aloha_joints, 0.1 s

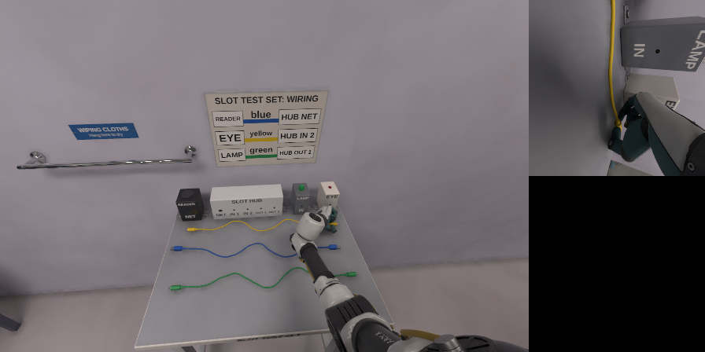R joints 20 14 55 -49 -54 23, 493 -508 1, -25 -72 -64, 95 -32 0, 3, tips 17 34 104, 18 60 105, 6 43 69, -10 40 61, -21 40 55. Torso joints 411. Base. Camera 75 -35 706, 73 -29 -62, -37 -93 0
[0.346, 0.244, 0.963, -0.848, -0.938, 0.394, 0.03, 0.017, 0.034, 0.104, 0.018, 0.060, 0.105, 0.006, 0.043, 0.069, -0.010, 0.040, 0.061, -0.021, 0.040, 0.055, 0.411, 0.000, 0.000, 0.000]

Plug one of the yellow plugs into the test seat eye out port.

[0.349, 0.246, 0.965, -0.843, -0.947, 0.392, 0.00, 0.019, 0.049, 0.097, 0.021, 0.046, 0.098, 0.006, 0.043, 0.066, -0.010, 0.040, 0.060, -0.021, 0.041, 0.054, 0.411, 0.000, 0.000, 0.000]
